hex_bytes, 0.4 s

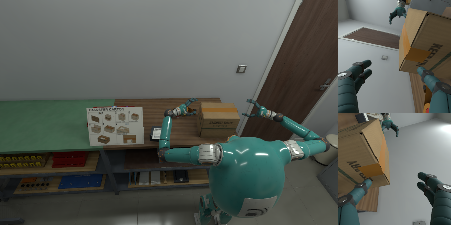R 649 870 1083, -88 2 48, 6 -98 16, 100, tips 0 -59 146, 12 58 147, -12 58 147. L 238 874 1085, 89 3 46, 5 99 -16, 99, tips 0 59 146, 12 -57 147, -12 -57 147. Base. Camera 1135, 3 66 75, 100 -4 0

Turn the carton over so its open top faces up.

7D36638415E6BC40EF3518008008008008008008008008008019A7895A23BB5F10360800800800800800800800800800800800800
